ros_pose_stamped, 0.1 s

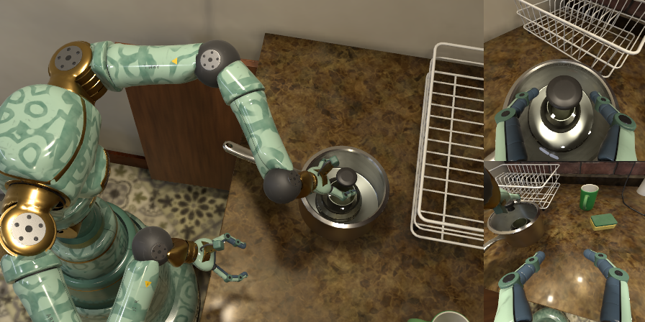R 415 -124 1093, 82 20 -53, 25 -97 0, 42, tips 0 -27 97, 0 26 97. L 572 92 1042, 64 48 -60, 61 -80 0, 56, tips 0 34 96, 0 -33 97. Camera 503 -511 2308, -9 43 -90, 98 20 -1
right_pose: {position: {x: 0.4152, y: -0.1238, z: 1.0927}, orientation: {x: -0.869, y: -0.110, z: -0.479, w: 0.058}}
right_gripper: {position: 0.0421}
right_thumb: {thumb_x: 0.0000, thumb_y: -0.0268, thumb_z: 0.0968}
right_index: {index_x: 0.0000, index_y: 0.0261, index_z: 0.0967}
left_pose: {position: {x: 0.5716, y: 0.0917, z: 1.0422}, orientation: {x: -0.848, y: -0.286, z: -0.423, w: 0.142}}
left_gripper: {position: 0.0560}
left_thumb: {thumb_x: 0.0000, thumb_y: 0.0337, thumb_z: 0.0962}
left_index: {index_x: 0.0000, index_y: -0.0332, index_z: 0.0967}

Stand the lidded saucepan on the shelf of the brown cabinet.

right_pose: {position: {x: 0.4152, y: -0.1237, z: 1.0928}, orientation: {x: -0.869, y: -0.110, z: -0.479, w: 0.058}}
right_thumb: {thumb_x: 0.0000, thumb_y: -0.0267, thumb_z: 0.0968}
right_index: {index_x: 0.0000, index_y: 0.0262, index_z: 0.0967}
left_pose: {position: {x: 0.5683, y: 0.0897, z: 1.0643}, orientation: {x: -0.852, y: -0.280, z: -0.421, w: 0.137}}
left_gripper: {position: 0.0563}
left_thumb: {thumb_x: 0.0000, thumb_y: 0.0345, thumb_z: 0.0961}
left_index: {index_x: 0.0000, index_y: -0.0333, index_z: 0.0967}
